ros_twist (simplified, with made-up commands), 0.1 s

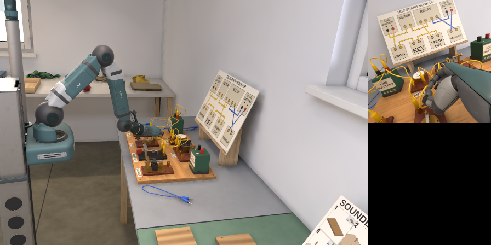R 602 144 88, 51 68 -53, 80 -61 0, 0, tips 18 38 107, 19 52 108, 7 44 72. Base. Camera 38 -1443 755, 39 86 -33, 92 -39 7

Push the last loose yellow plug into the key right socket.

twist: {linear: {x: 0.003, y: 0.000, z: -0.018}, angular: {x: 0.00, y: 0.00, z: 0.00}}
gripper: {position: 0.000}
thumb: {thumb_x: 0.000, thumb_y: 0.000, thumb_z: 0.000}
index: {index_x: 0.000, index_y: 0.000, index_z: 0.000}
middle: {middle_x: 0.000, middle_y: 0.000, middle_z: 0.000}
cmd_vel: {linear: {x: 0.000, y: 0.000}, angular: {z: 0.00}}
